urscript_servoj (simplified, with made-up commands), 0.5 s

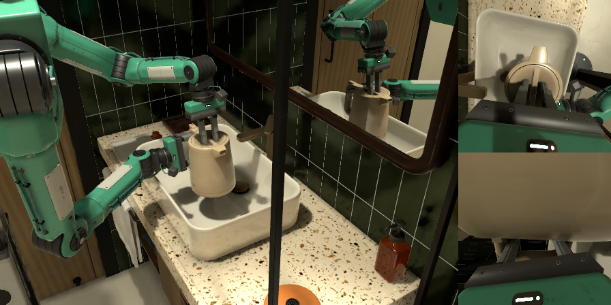R joints -2 -9 -45 82 79 39 -6, 537 116 1023, 99 11 0, 2 -20 -98, 68. L joints 50 23 -63 103 58 -93 -18, 532 23 1100, 2 -20 -98, -100 -9 0, 26. Torso joints 899. Base. Camera 138 -1040 1746, 33 78 -52, 91 -41 -3
right: servoj([-0.0321, -0.1536, -0.7888, 1.4278, 1.3725, 0.6867, -0.1128])
right: rq_move(98)
left: servoj([0.8681, 0.3960, -1.0971, 1.7916, 1.0186, -1.6312, -0.3203])
left: rq_move(195)
set_torso([0.899])
set_base([0.000, 0.000, 0.0000])

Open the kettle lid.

right: servoj([-0.0336, -0.1543, -0.7879, 1.4305, 1.3702, 0.6855, -0.1309])
right: rq_move(75)
left: servoj([0.8667, 0.3980, -1.0967, 1.7942, 1.0197, -1.6309, -0.3198])
left: rq_move(255)
set_base([0.000, 0.000, -0.0002])
